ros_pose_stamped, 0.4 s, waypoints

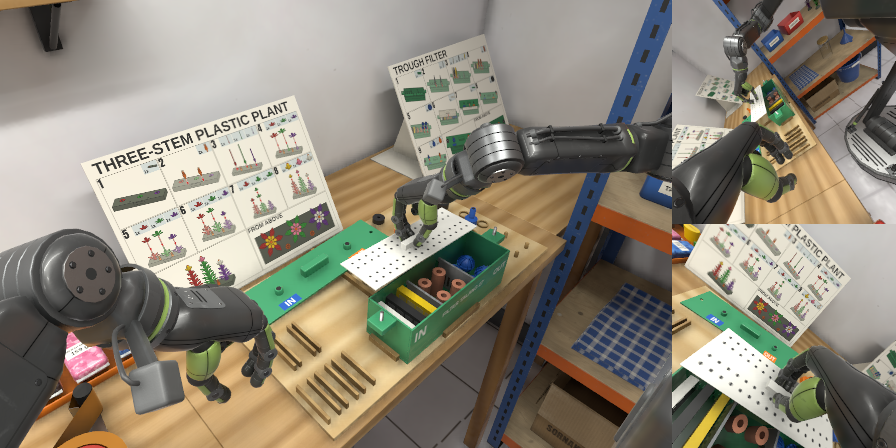R 481 -216 124, 0 0 -100, 100 1 0, 7, tips 15 36 124, 23 58 125, 6 57 125, -9 40 59, -21 40 54. L 388 184 201, -1 0 -100, -1 100 0, 20, tips 15 -30 124, 24 -64 126, 6 -65 126, -10 -40 66, -21 -39 60. Base. Camera 110 300 614, 59 -54 -60, -67 -74 0
right_pose: {position: {x: 0.4807, y: -0.2162, z: 0.1241}, orientation: {x: -0.703, y: -0.712, z: 0.001, w: 0.001}}
right_gripper: {position: 0.0066}
right_thumb: {thumb_x: 0.0155, thumb_y: 0.0358, thumb_z: 0.1239}
right_index: {index_x: 0.0231, index_y: 0.0578, index_z: 0.1251}
right_middle: {middle_x: 0.0062, middle_y: 0.0571, middle_z: 0.1247}
right_ring: {ring_x: -0.0094, ring_y: 0.0403, ring_z: 0.0588}
right_little: {little_x: -0.0210, little_y: 0.0402, little_z: 0.0536}
left_pose: {position: {x: 0.3879, y: 0.1837, z: 0.2015}, orientation: {x: 0.003, y: -1.000, z: 0.002, w: 0.003}}
left_gripper: {position: 0.0197}
left_thumb: {thumb_x: 0.0146, thumb_y: -0.0296, thumb_z: 0.1243}
left_index: {index_x: 0.0236, index_y: -0.0639, index_z: 0.1255}
left_middle: {middle_x: 0.0062, middle_y: -0.0646, middle_z: 0.1258}
left_ring: {ring_x: -0.0097, ring_y: -0.0403, ring_z: 0.0660}
left_little: {little_x: -0.0210, little_y: -0.0386, little_z: 0.0595}
base: {forward: 0.0000, left: 0.0000, turn_left: 0.000}

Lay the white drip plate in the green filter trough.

right_pose: {position: {x: 0.4738, y: -0.2169, z: 0.1222}, orientation: {x: -0.702, y: -0.712, z: 0.004, w: 0.005}}
right_gripper: {position: 0.0000}
right_thumb: {thumb_x: 0.0165, thumb_y: 0.0557, thumb_z: 0.1169}
right_index: {index_x: 0.0219, index_y: 0.0485, index_z: 0.1220}
right_middle: {middle_x: 0.0055, middle_y: 0.0467, middle_z: 0.1199}
right_ring: {ring_x: -0.0104, ring_y: 0.0420, ring_z: 0.0563}
right_little: {little_x: -0.0211, little_y: 0.0413, little_z: 0.0515}
left_pose: {position: {x: 0.3885, y: 0.1832, z: 0.2014}, orientation: {x: 0.003, y: -1.000, z: 0.001, w: 0.003}}
left_gripper: {position: 0.0195}
left_thumb: {thumb_x: 0.0147, thumb_y: -0.0295, thumb_z: 0.1243}
left_index: {index_x: 0.0236, index_y: -0.0631, index_z: 0.1256}
left_middle: {middle_x: 0.0061, middle_y: -0.0647, middle_z: 0.1257}
left_ring: {ring_x: -0.0098, ring_y: -0.0404, ring_z: 0.0659}
left_little: {little_x: -0.0207, little_y: -0.0386, little_z: 0.0595}
base: {forward: -0.0002, left: -0.0002, turn_left: 0.000}
